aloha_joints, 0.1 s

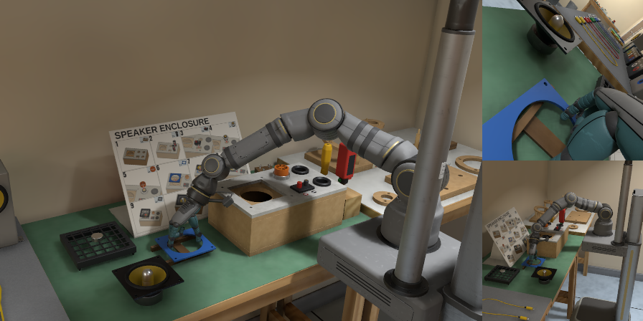R joints -13 66 40 71 -5 31 -61, 440 411 25, -1 0 -100, -3 100 0, 49, tips 17 -5 104, 13 75 106, 5 37 62. Torso joints 577. Base. Camera -555 937 729, 76 -53 -38, -56 -83 5
[-0.233, 1.159, 0.701, 1.247, -0.096, 0.540, -1.061, 0.61, 0.017, -0.005, 0.104, 0.013, 0.075, 0.106, 0.005, 0.037, 0.062, 0.577, 0.000, 0.000, 0.000]

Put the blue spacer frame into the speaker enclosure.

[-0.169, 1.021, 0.734, 1.337, -0.072, 0.592, -1.036, 0.76, 0.017, -0.014, 0.101, 0.013, 0.083, 0.104, 0.005, 0.037, 0.062, 0.577, 0.000, 0.000, 0.000]
